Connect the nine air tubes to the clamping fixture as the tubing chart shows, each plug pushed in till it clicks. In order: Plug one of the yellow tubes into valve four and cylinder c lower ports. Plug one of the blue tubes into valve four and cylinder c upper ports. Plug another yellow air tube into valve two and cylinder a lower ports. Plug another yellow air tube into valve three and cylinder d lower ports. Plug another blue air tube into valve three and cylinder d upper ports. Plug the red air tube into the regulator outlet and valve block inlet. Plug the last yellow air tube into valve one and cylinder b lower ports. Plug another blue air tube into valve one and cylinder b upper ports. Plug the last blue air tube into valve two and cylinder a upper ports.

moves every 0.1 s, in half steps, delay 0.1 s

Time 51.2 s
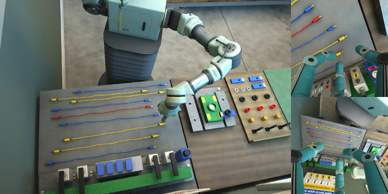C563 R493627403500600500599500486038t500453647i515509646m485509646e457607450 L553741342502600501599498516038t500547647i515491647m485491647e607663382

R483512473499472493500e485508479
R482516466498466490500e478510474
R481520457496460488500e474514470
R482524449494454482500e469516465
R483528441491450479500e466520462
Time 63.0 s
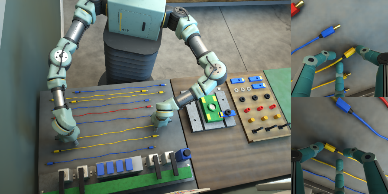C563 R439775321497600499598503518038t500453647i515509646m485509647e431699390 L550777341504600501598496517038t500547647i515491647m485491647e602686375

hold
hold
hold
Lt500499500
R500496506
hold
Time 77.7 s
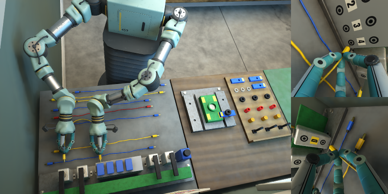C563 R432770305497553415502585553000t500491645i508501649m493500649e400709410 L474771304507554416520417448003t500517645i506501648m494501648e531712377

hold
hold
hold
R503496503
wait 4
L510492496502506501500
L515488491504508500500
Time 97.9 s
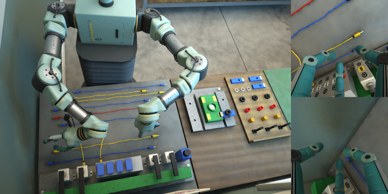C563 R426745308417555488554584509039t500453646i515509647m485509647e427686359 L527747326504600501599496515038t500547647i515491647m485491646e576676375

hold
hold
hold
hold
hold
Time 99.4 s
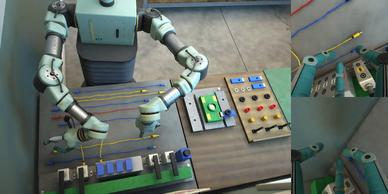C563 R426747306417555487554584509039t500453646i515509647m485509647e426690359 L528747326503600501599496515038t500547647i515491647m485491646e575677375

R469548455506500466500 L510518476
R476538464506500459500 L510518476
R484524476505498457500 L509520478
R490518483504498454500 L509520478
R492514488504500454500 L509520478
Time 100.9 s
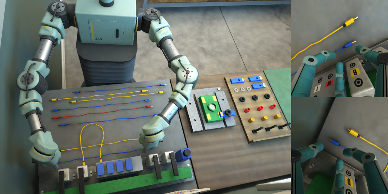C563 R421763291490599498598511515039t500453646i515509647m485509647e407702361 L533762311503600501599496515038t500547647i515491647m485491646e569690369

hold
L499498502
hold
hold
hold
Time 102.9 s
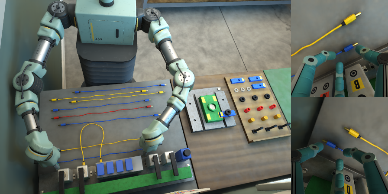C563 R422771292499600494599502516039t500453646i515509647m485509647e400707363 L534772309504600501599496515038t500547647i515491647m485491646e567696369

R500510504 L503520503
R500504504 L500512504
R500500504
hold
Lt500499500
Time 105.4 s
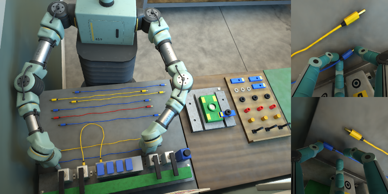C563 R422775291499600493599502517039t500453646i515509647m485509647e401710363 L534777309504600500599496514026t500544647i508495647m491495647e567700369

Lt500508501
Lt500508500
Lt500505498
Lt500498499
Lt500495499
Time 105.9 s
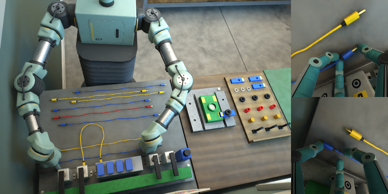C563 R422775291499600493599502517039t500453646i515509647m485509647e401710363 L534777309504600500599496514032t500553647i508495647m491495647e567700369

Lt500495500
R498498504 L499496502501500498500t500497500
R496502500506500502500 L497496503502500486500
R493508501513500505500 L493496501504500469500t500499500
R494508504 L490494502505500457500
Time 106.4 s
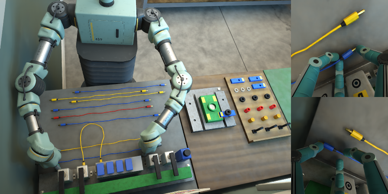C563 R422775291499600495599502517039t500453646i515509647m485509647e402710363 L534777309508600501599492514029t500547647i508495647m491495647e566700368

R497506507 L490494502506500455500
R497502507t500501501 L494494504504500465500
Rt500502501
Rt500503501
hold
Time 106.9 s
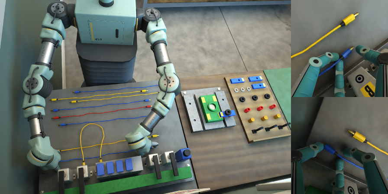C563 R421777291497600499598503517038t500453647i515509647m485509647e410709361 L534776309532595504594468514029t500547647i509495647m491495647e552698364

R503498508
Rt500500499
Rt500498499
Rt500497499
Rt500496499
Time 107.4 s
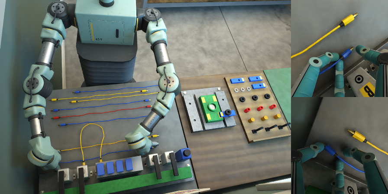C563 R421777291497600499598503517038t500454646i515509647m485509647e410710361 L534776309532595504594468514029t500547647i509495647m491495647e552698364

Ri494496500m506496500
Rt500499500
Rt500502501
hold
hold
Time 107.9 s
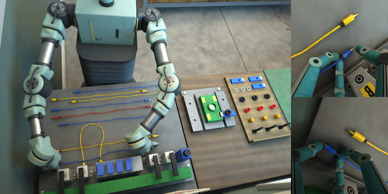C563 R421777291497600499598503517031t500451646i510505647m490505647e410710361 L534777309532595504594468514029t500547647i509495647m491495647e552698364

Rt500503501
Rt500502500
Rt500501500
Rt500499500
Rt500499500
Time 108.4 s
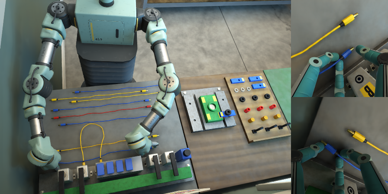C563 R421777291497600499598503517029t500454647i510505647m491505647e410710361 L534776309532595504594468514029t500547647i509495647m491495647e552698364

hold
hold
hold
hold
R500494511
hold
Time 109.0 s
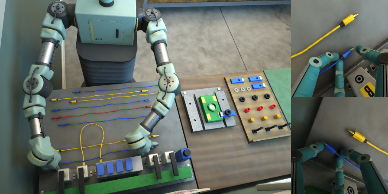C563 R421777291497600499599503517030t500453647i510505647m491505647e410710361 L534776309532595504594468514029t500547647i509495647m491495647e552698364

R500496511
hold
hold
hold
R505496509496500516500t500500499
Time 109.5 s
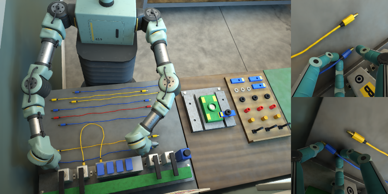C563 R421777291497600499598503517030t500453647i510505647m491505647e408710362 L534776309532595504594468514029t500547647i509495647m491495647e552698364

R507494509491502531500
R509494510486502544500e518494494
R507492509486502544500
R506492507491500533500
Rt500500501
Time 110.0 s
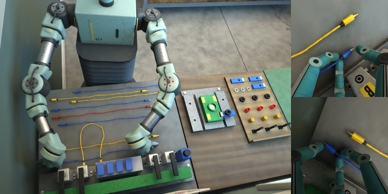C563 R421777292477597493596524515029t500453646i510505647m491505647e408709361 L534776309532595504594468514029t500547647i509495647m491495647e552698364

hold
R498498506499500502500
hold
hold
hold
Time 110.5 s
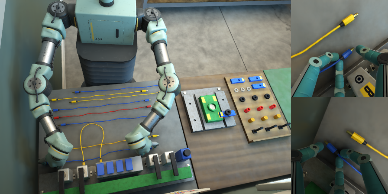C563 R421776292469595491594532515029t500453647i510505647m491505647e410709361 L534777309532595504594468514029t500547647i509495647m491495647e552698364

R500496504
R502496505499500508500t500505500i494497500m505497500 L498496504501498492500t500495500i495503500m504503500
R508496508496502524500 L494498504504498476500
R511494509493502538500t500505499i494497499m506497499 L490498504507500462500t500495500i494503500m505503500
R513494510492502546500t500505499i492496498m508497498 L488496504506500455500t500495500i493503499m507503499
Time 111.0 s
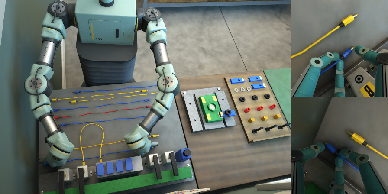C563 R421776292465593491592536514025t500457647i509504648m492504648e412709361 L534776309536593505592464514025t500544647i508497648m492496648e549699363

R511492511491502548500t500505500i492497498m508497498 L487492505507500453500t500495500i493503498m508503498
R510492513493502549500t500504500i495499498m504499498 L486492507507500453500t500495500m504501498
R510490513492502540500t500504500 L490490509506500459500t500495500i494502497
R506488511t500505500i495500497 L494488510t500495500
R502488510 Lt500495500
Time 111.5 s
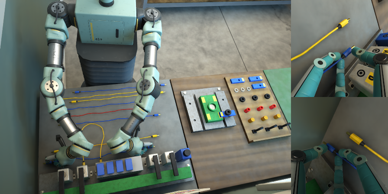C563 R423775293437576487576565510020t500463646i508502649m492502649e426712361 L532776310563577510576436511019t500537647i507499649m491498649e526706363

Rt500505500 Lt500495500
Rt500505500 Lt500494500
Rt500505500 Lt500494500
Rt500505500 Lt500494500
Rt500505500 Lt500494500
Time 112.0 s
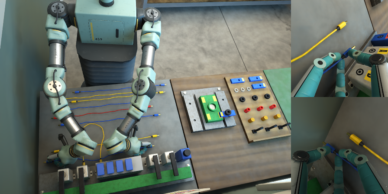C563 R423774293433573486573568509015t500471646i508502649m492502648e427712361 L532775310567573510572432511013t500529647i506499649m491498649e524707363

Rt500505500 Lt500494500
Rt500505500 Lt500494500
Rt500505500 Lt500498499i493502497m507501497
Rt500505500 Lt500494497i486506493m514505493
R499492508t500505500 L501492509t500489495i480509488m520508489
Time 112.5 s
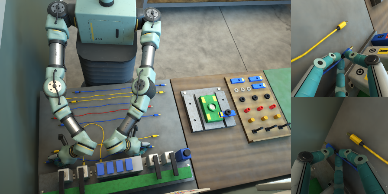C563 R423774293433573486573568509010t500478647i508502649m492502648e427712361 L532775310567573510573432511008t500521647i506498649m491498649e524707363

R499486513t500505500 L499486513t500487495i477511485m524510486
R498474521502500496500t500505500 L496474520498500504500m523508486
R498462530506500490500t500505500 L495462528498500510500t500495498i479507487m523507487
R500452537507500483500t500505500 L492450534497500518500t500499500i484504491m517504491
R500446541507500479500t500503499i490497496m509497496e434454498 L490444539497500523500t500501501i487502494m514502494
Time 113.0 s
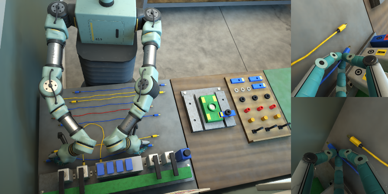C563 R423772295435575487574566510005t500485647i508502649m492502648e422709360 L531772312566575510574433511003t500514644i505502648m491501648e528702362

R501450535504498480500t500505497i487494493m513495493e444454498 L492452536496500520500
R501466524i486494493e470474498 L494468524
hold
hold
Rm514496494 L501496503502500501500
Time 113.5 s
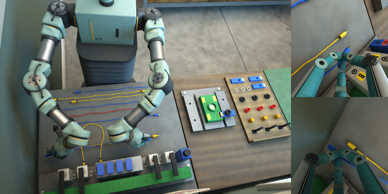C563 R423764301444582488581557513002t500489645i507501648m491501648e411701360 L529764317557582508581442512003t500515644i506501649m491501649e540691362

L501496503
hold
hold
hold
R499498502
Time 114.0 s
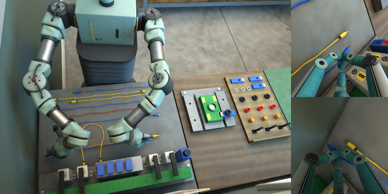C563 R424764301444582489581557513001t500490645i508500649m492500649e410701360 L529764317557582509581443512003t500515644i506501649m491501649e540691362

R500498500
hold
hold
hold
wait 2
Re515490495
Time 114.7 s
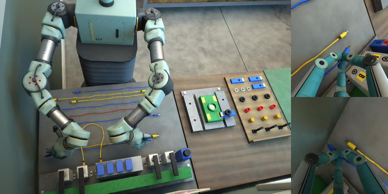C563 R423764301444582489581557513001t500490645i508500649m492500649e411702360 L529764317557582509581443512003t500515644i506501649m491501649e540691362

Re514478497
Re519468495
Re521464496
Re528464496
Re529466497
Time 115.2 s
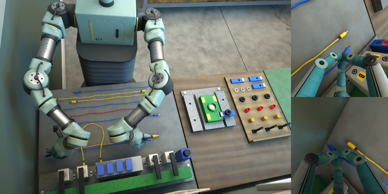C563 R424764301444582488581557513001t500490645i508500649m492500649e412696360 L529764317557582509581443512003t500515644i506501649m491501649e540691362

Re528474496
Re525480497
hold
R499494502
hold
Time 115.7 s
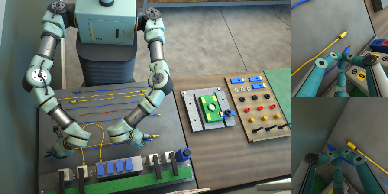C563 R423764301444582489581557513001t500490645i508500649m492500649e415691359 L529764317557582509581443512003t500515644i506501649m491501649e540691362

hold
hold
R504496526 L505496524
R510496548 L510496548
R517494579 L520494578
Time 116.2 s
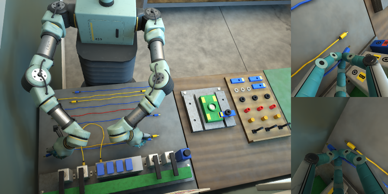C563 R424764302444582489581557513001t500490645i508500649m492500649e415690360 L529764319557582509581443512003t500515644i506501649m491501649e540690362

R522492598 L524494599
R526492610 L526492610e567466517
R525490612 L527490613e562470517
R527488613 L525486612e555468519
R526482610 L526482610e552468520
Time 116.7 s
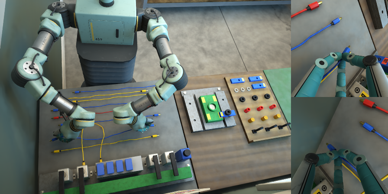C563 R428763322444582488581557513001t500490645i508500649m492500649e409681361 L534763339557582508581443512003t500514644i506501649m491501649e553682365

R526476610 L526476610
R523468605 L525470606
R520466588 L520466588
R514468564 L516468565
R508470538 L508468538
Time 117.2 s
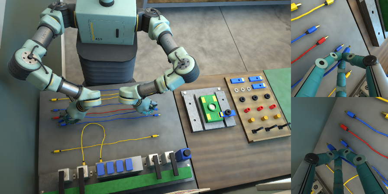C563 R433758343444582488581557513001t500490645i508500649m492500649e410670363 L539758360557582508581443512003t500514644i506501649m491501649e563674370

R504472517 L501470518
R500478506 L500478506
hold
hold
hold
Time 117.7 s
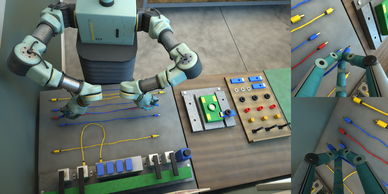C563 R434754346444582488581557513001t500490645i508500649m492500649e411665365 L540754363557582508581443512003t500515644i506501649m491501649e564669372

hold
hold
hold
R498498499
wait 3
B500500499
B496505491
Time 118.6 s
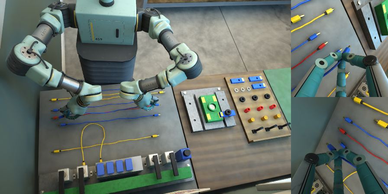C563 R434754346444582489581557513001t500490645i508500649m492500649e411665365 L540754363557582509581443512003t500515644i506501649m491501649e564669372

B489513475
B481522457
B475529444
B472534436
B471536433
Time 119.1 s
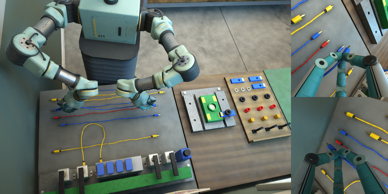C563 R429754358443582495582557504001t500490645i508500649m492500649e409665380 L536754363558582502582442503003t500515644i506501649m491501649e562668370

B472534435
R500502496 B475529443
B481522456
B489514472
hold
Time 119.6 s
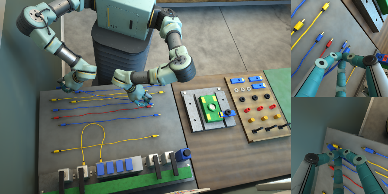C563 R426754385443582507581558486001t500490645i508500649m492500649e409665410 L531754367556582490581443485003t500515644i506501649m491501649e557669367

hold
hold
hold
hold
hold
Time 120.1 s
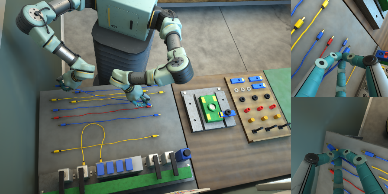C563 R424754386443582509581557484001t500490645i508500649m492500649e409665412 L529754366556582489580442483003t500515644i506501649m491501649e556669366

hold
hold
hold
hold
hold
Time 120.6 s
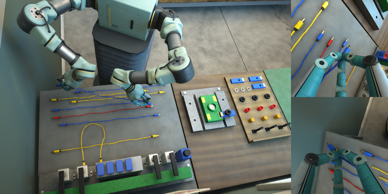C563 R425754386443582508580557484001t500490645i508500649m492500649e409665412 L530754366556582489580443483003t500515644i506501649m491501649e556669366

hold
R500474489 L501490503499506502500
R499454471500498500500 L500484500501514503500
R501444435501490498500 L493476495502522505500
R505452405502482496500 L486472488502528505500
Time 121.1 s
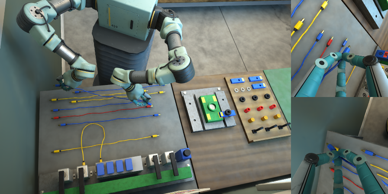C563 R425751385443582508580557485001t500490645i508500649m492500649e410663413 L530753366555582487580443481003t500515644i506501649m491501649e557668367

R506468381502472496500 L474472478502532505500
R506482372500464494500 L465474470500534504500
R505494374500458494500 L455480462499534502500
R504500382500452496500 L447484456497534501500
R503506393499450497500 L440488451497532501500
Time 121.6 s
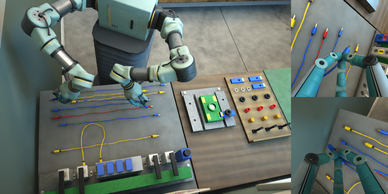C563 R426745361446584499584554501001t500490645i508500649m492500649e413668409 L524749361548584477576446463003t500515644i506501649m491501649e558667367

R503508404497450497500 L435490447496532500500e472532490
R502510412497450497500 L434494444494532500500
R502510418497450497500 L435498443494532498500
R501510425496448498500 L434500440493530497500
R503510430494448500500 L436502441493528497500
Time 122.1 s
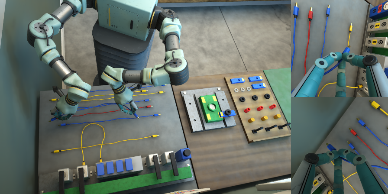C563 R427747340452585481580552530001t500490645i508500649m492500649e414680406 L511747349542583464565445448003t500515644i506501649m491501649e552672365

R503510436493450501500 L434504440491528496500
R503510441493450501500 L437506439489528495500
R503510445493450501500 L437506439489528495500
R502510449492450503500 L439508438487528495500e463564495
R502510453490450502500 L439510438487528495500
